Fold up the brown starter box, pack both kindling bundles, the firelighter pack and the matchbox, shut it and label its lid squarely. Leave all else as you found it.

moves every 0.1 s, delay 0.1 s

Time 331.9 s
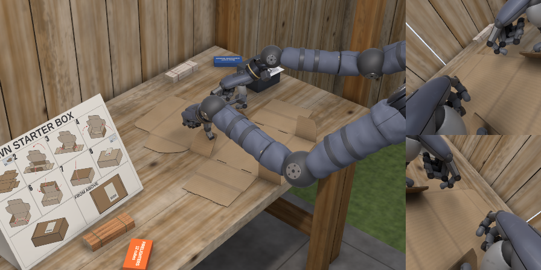C535 R518783689482598488402482505032t520514608i516578608m506544575r490540566l478539559e630738684 L498783656503598521547518414032t522487608i516422607m506457574r490460566l479461560e561751569

R492516488489500506500t497500499e497502492 L507517512510500493500t495500499
R493518489490500506500t497501499e496499494 L506518510510500494500t495499499
R494519491493501505500t498501499e494498493 L505519508507499496500t496498499
R496519493e492496491 L505519506504500498500t497499499
R498512497499500501500t499501499 L503512503t498499499
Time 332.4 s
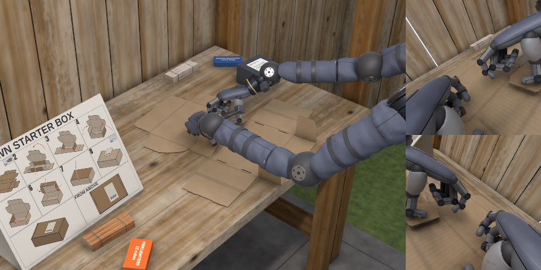C535 R514792682472592472404473510031t516515607i516578608m506544575r490540566l478539559e627739679 L502792663513592537550526417031t515485607i516422607m506457574r490460566l479461560e565754572

L501509502500500500500
Lt501501500
hold
Rt501499500 Lt502501500
hold
R498505500 L500506502t502501500
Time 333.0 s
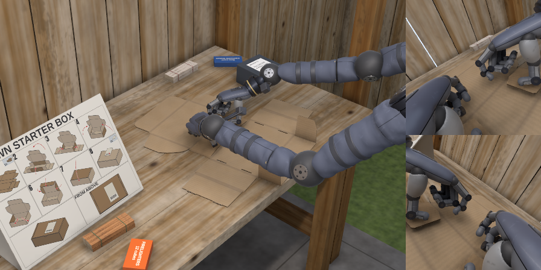C535 R515793682472592472404473509030t515517607i516578608m506544575r490540566l478539559e625737678 L502793663513592537550527418029t514483607i516422607m506457574r490460566l479461560e565754573

R500490503502500499500t501499500e509500515 L498490500498500501500t502501500
R503472506505500498500e514496528 L496472496495500503500
R508459511506500497500 L492458489494500505500t501501500
R514458516507501496500 L492458481493500505500
R520464521507503494500 L489464472492497504500t499500500
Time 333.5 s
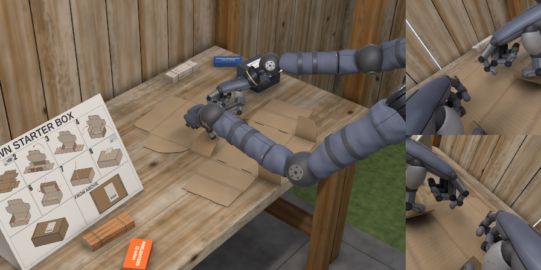C535 R516783685475594478403476508030t516516607i516578608m506544575r490540566l478539559e630735687 L500783661509594531549523416030t516484607i516422607m506457574r490460566l479461560e563753570

R525473524506506493500 L488473466492493502500t499500500
R529485523504511493500 L492486463492489500500
R533496520503515492500 L497496463492485499500
R535501517502516492500 L499500463492484499500
R533502516501516493500 L499502463492484499500
